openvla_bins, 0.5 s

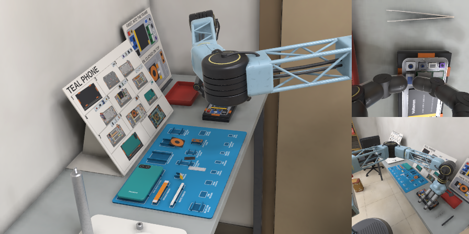R 150 -73 1703, 21 87 45, 92 -2 -40, 7, tips 0 -17 158, 30 116 164, 0 13 160, -30 120 162. Camera 759, -7 -88 -46

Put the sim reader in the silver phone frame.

127 129 128 128 117 149 7 128 128 128 128 128 128 128 127 128 128 128 128
